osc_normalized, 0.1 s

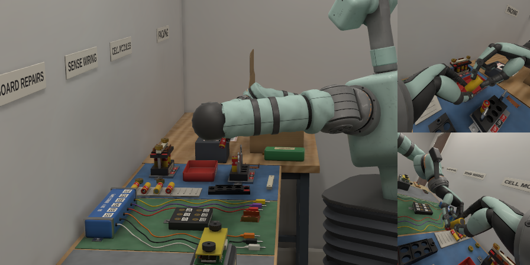R 545 53 174, -17 63 -76, 32 77 56, 5, tips 13 27 104, 13 52 105, 6 37 58. L 540 79 149, 20 -74 -64, -97 -26 0, 6, tips 13 -26 104, 13 -51 105, 5 -38 53. Base. Camera -609 1670 588, 60 -77 -21, -79 -61 -2

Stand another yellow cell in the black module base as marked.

[0.000, 0.000, 0.000, 0.000, 0.000, 0.000, 1.00, 0.000, 0.000, 0.000, 0.000, 0.000, 0.000, 0.000, 0.000, -0.008, 0.000, 0.000, 0.000, 0.000, 0.000, 0.000, 1.00, -0.004, 0.027, 0.007, -0.006, -0.028, 0.009, 0.000, 0.000, 0.000, 0.000, 0.000, 0.000]
